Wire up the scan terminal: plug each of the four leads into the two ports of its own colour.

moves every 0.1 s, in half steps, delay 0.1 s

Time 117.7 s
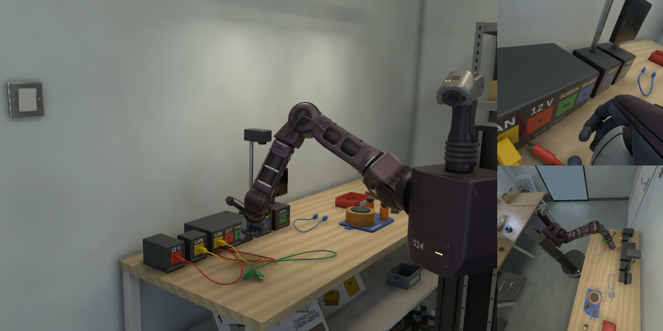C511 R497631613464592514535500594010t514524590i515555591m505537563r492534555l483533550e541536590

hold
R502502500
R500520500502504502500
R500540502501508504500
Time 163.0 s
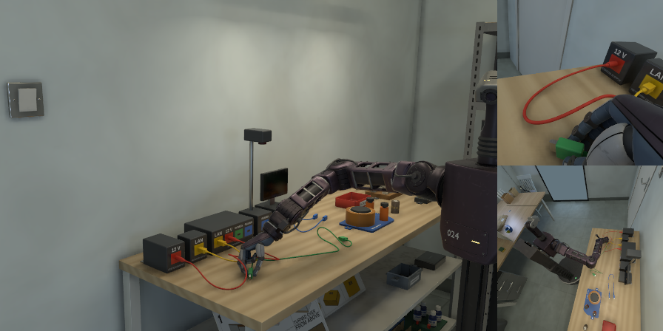C511 R503640571494591458401500515007t512529604i520549605m505549605r492534553l482533548e576583631

R500438500491506493500r500500498
R499428504477516479500m500495498r500500498l500500498
R500432512464526469500
R501440524458532466500r500500498l500500498
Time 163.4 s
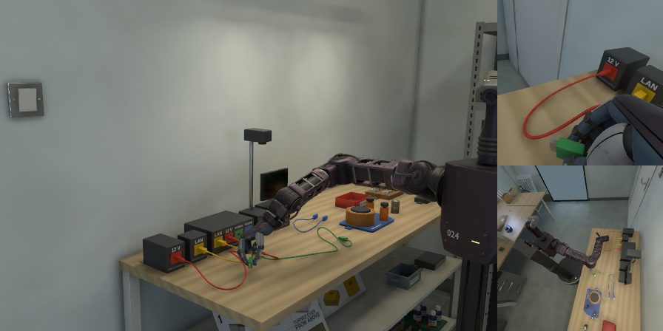C511 R503629571499587450403511521008t512529604i520548605m505549605r492534551l483533546e577576633

R505454537458534468500
R508466546460538470500
R509478552462540470500r500501498l500501499
R510484556461542472500
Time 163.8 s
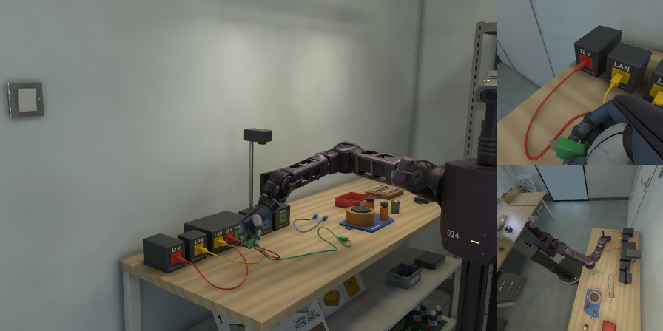C511 R503620578501569428415539537008t512529604i520548605m505549605r492534549l482533544e582566635

R510492556461542474500
R512496556461544476500
R513502554463546477500
R513502552463548479500r499501499l500501499
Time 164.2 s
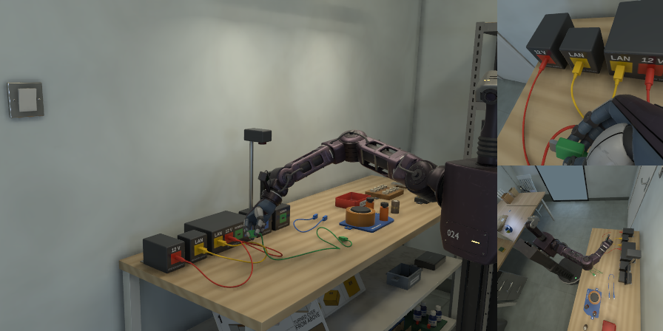C511 R505618590487548413437563545008t512529604i520548605m505549605r492535548l482534543e587559637

R511504548462548481500
R512506546464548483500
R512508546466548483500
R514508544464548485500
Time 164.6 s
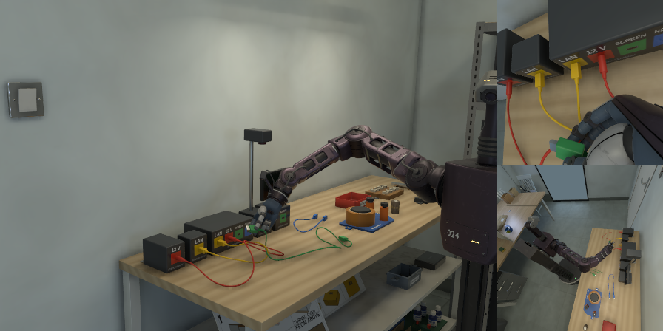C511 R506618600463529412462582543008t512529604i520548605m505549605r491536547l482535543e593557639

R512510542464548485500
R513512540465550487500
R511516538465550487500
R511518536465552487500
